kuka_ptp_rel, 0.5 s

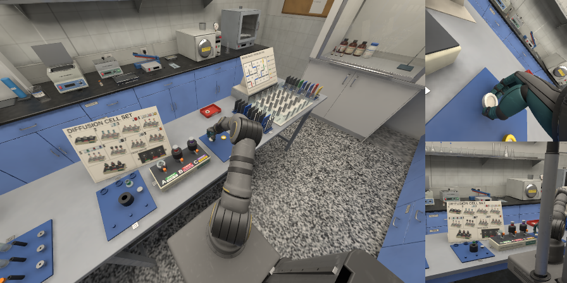R joints 55 52 22 83 23 22 -65, 531 -291 21, 0 0 -100, 100 0 0, 29, tips 13 15 105, 18 56 106, 3 57 105. Torso joints 575. Base. Camera 3 109 697, 54 -42 -73, -61 -79 0

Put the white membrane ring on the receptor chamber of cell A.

PTP_REL {A1 0.87, A2 -1.90, A3 0.94, A4 -1.54, A5 -1.16, A6 5.77, A7 -1.59}
GRIP(12.5)
SET_thumb({thumb_x 0.1, thumb_y 7.2, thumb_z -2.2})
SET_index({index_x -0.6, index_y -6.3, index_z -2.6})
SET_middle({middle_x 0.4, middle_y -3.2, middle_z -1.0})
